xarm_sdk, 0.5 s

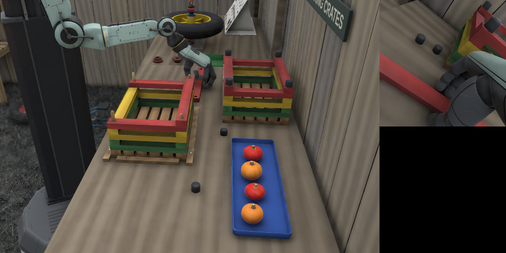R 190 534 869, -1 0 -100, 50 86 0, 44, tips 19 25 149, 31 88 150, 8 88 150, -14 48 80. Base. Camera 1414 -59 1483, -78 35 -52, 41 91 0
arm.set_servo_cartesian([190.0, 533.7, 869.0, -179.9, -0.4, 149.7])
arm.set_gripper_position(324)
arm.move_thumb(19.2, 24.9, 148.8)
arm.move_index(30.7, 88.0, 149.7)
arm.move_middle(8.2, 87.8, 149.9)
arm.move_ring(-13.5, 48.1, 79.8)
base.move(0.0, 0.0, 0.0)

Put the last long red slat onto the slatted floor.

arm.set_servo_cartesian([189.7, 533.0, 867.9, -179.9, -0.4, 149.7])
arm.set_gripper_position(175)
arm.move_thumb(19.5, 36.3, 148.8)
arm.move_index(30.7, 76.8, 149.7)
arm.move_middle(8.2, 79.0, 149.9)
arm.move_ring(-13.5, 48.1, 79.9)
